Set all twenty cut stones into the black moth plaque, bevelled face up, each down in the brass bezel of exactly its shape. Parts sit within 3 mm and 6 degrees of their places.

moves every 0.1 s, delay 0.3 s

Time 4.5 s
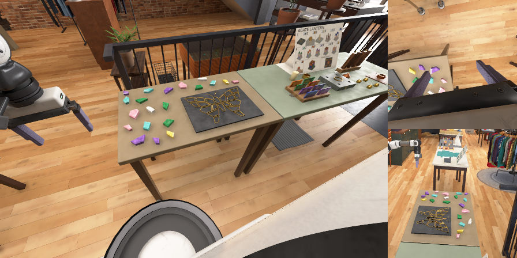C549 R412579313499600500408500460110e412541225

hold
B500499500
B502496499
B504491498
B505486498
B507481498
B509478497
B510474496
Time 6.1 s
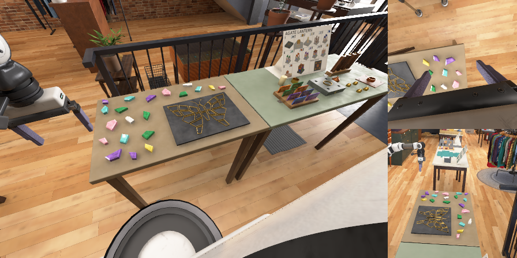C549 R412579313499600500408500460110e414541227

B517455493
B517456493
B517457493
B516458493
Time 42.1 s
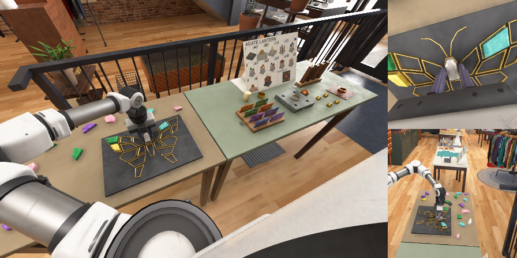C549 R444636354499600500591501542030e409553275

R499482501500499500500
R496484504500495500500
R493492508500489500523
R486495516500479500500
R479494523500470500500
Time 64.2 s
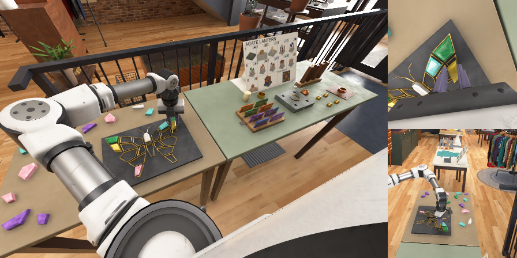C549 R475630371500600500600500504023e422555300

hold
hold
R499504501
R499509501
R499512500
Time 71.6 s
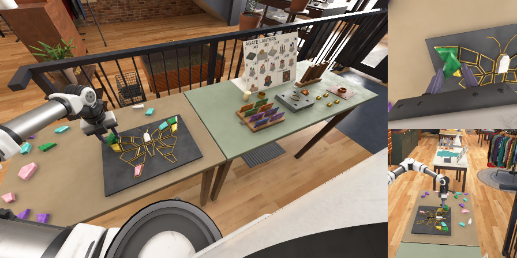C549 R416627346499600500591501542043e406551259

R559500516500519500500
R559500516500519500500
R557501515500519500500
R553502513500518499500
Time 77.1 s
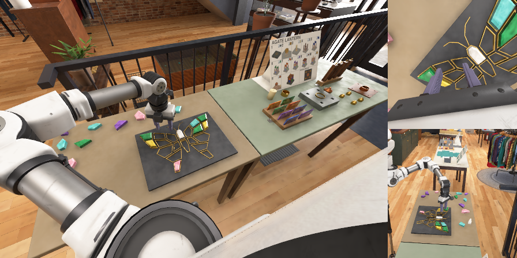C549 R466626359499600500599501487049e415550287

B512539500
B511536501
B510534500
B508530500
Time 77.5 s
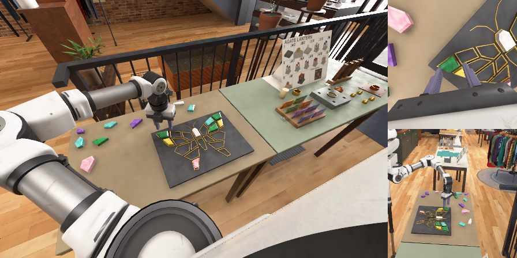C549 R466626359500600500599500487049e415550287

B507526500
B506522500
B505517500
B504512500
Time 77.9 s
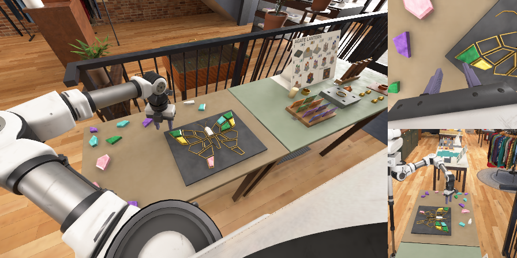C549 R466626359500600500599500487049e416550287

B502507500
hold
hold
hold
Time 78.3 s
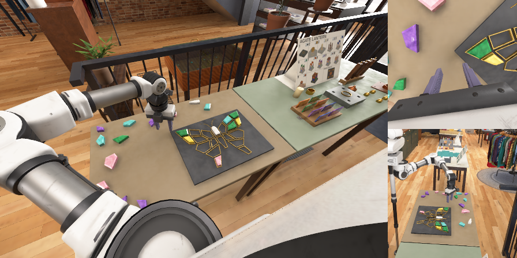C549 R466626359500600500599500487049e415550287

hold
hold
R492500499500502500529
R481501499500506500500
R463502498500511500500
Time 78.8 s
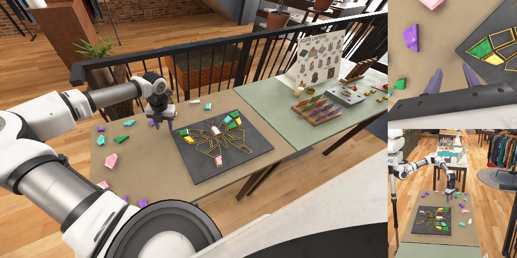C549 R466626359499600500599501487049e415550287

R447502497500515500500
R438502496500517500500
R436503496500518500500
R436503496500519500500
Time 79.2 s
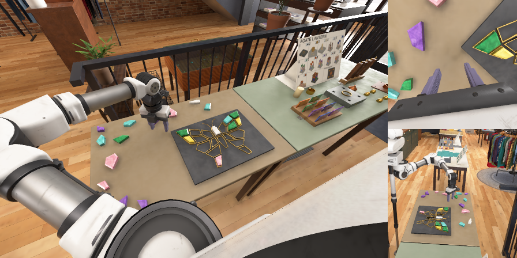C549 R455626359499600500597501475070e411552279

R436503496500519500500
R436503496500519500500
R436504496500518500500
R438506496500518500500
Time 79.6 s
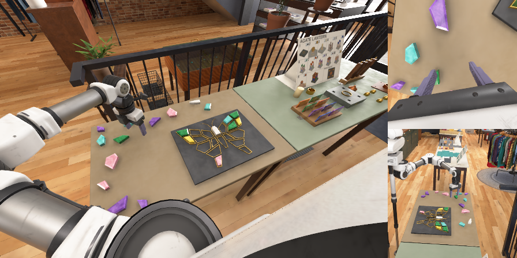C549 R427627357500600500587500450078e407557269

R442509496500517500500
R457509497500513501500
R473507498500508501500
R488506500500504501500
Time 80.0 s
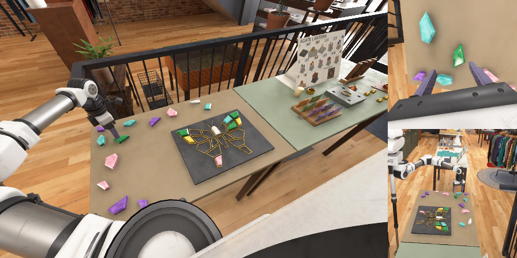C549 R401629355501600500570499429078e405562266

R497505501
R500503501
R500501500
hold
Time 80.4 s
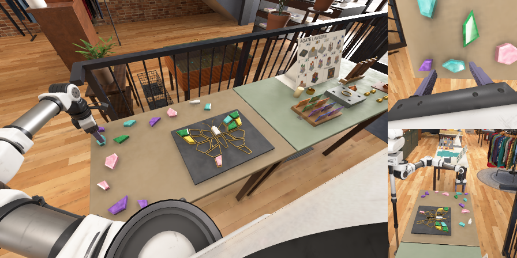C549 R390632354500600500563500422078e405564266

hold
R501507498
R501513496500499500500
R501515497
R500511499
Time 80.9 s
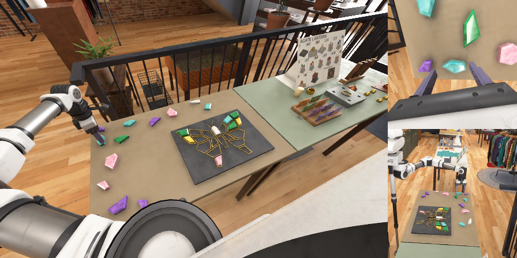C549 R390633354500600500563500422078e405565266

R500506500
hold
hold
R500500500500500500469
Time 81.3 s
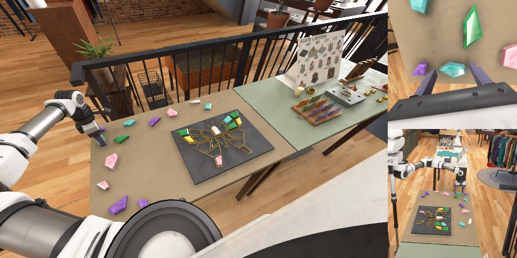C549 R390638353500600500563500423078e405567265

hold
hold
hold
hold
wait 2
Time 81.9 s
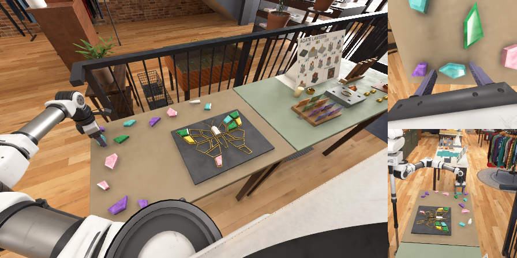C549 R390639353500600500563500423066e404567265

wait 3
R500492500
R501483500
R508478501
R519478502500501500500
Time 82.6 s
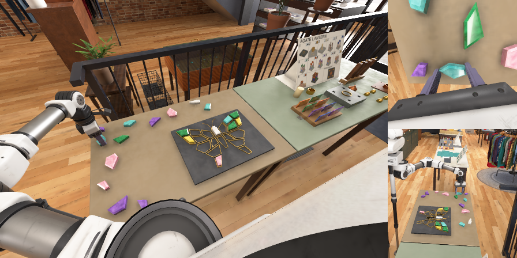C549 R391639353500600500563500423059e405567265

R537483505500503500500
R553489506500505500500
R563495507500506499500
R565498508500506499500
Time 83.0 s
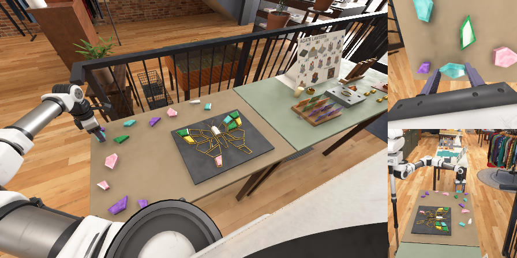C549 R396630354500600500562500422059e405561265

R566500508500505499500
R565500508500505500500
R565499508500506500500
R566499507500506499500
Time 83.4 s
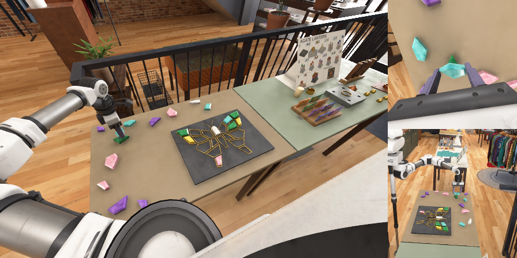C549 R423628357500600500556500417059e407558270

R566500507500505499500
R565500507500505500500
R565500508500506500500
R565500508500506500500
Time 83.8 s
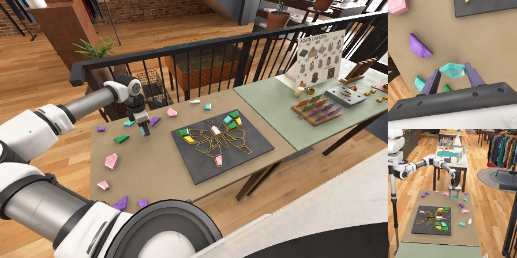C549 R451628360500600500549500413059e411557282

R565500507500505499500
R565500507500505499500
R565500508500506500500
R565500508500506500500
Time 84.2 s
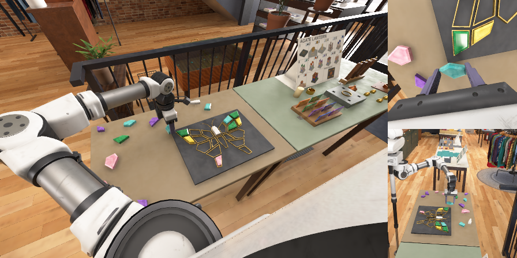C549 R479628364499600500541500409059e421556299

R565500508500505500500
R565500507500505500500
R563501507500506500500
R559502507501505499500
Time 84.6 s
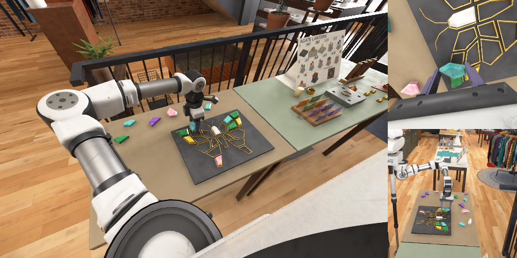C549 R507628367500600500534500406059e437557316

R544502505501504499500
R527502503
R512504502
R504507501
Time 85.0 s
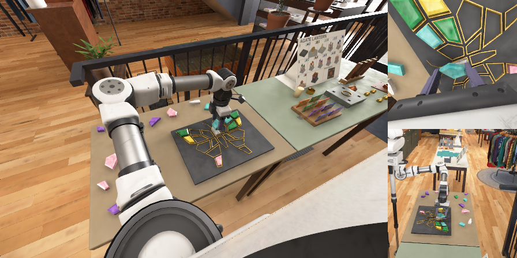C549 R532629370500600500527500404059e456558328

R500507500500501500500
R499505500
R500502500500500500500
R500500500
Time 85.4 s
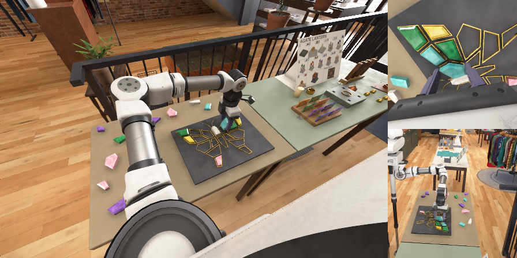C549 R537631371500600500526500403059e458560330

hold
hold
R497503500
R496506500
R497507500
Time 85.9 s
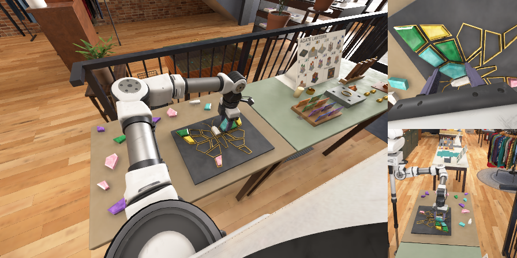C549 R537632371500600500525500403059e458560330

R499506500
R499507500
R500507500
R500505500
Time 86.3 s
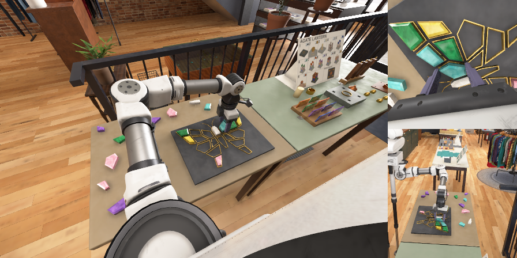C549 R536634371500600500525500403059e457561330

hold
hold
R500502500500500500510
R500502500500500500506
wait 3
